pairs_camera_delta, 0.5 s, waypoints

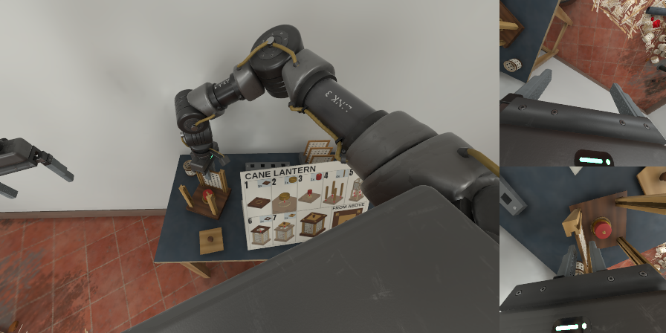R -146 25 708, 0 59 81, -32 77 -56, 24. L -508 43 464, 0 59 81, -92 31 -22, 110. Base. Camera 712, 0 -59 -81

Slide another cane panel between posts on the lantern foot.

R: position x=+13 y=-36 z=-46 rotation rx=-0.1 ry=+0.0 rz=+0.0 | L: position x=+0 y=+0 z=+0 | base forward=+0 left=+0 turn_left=+0.0
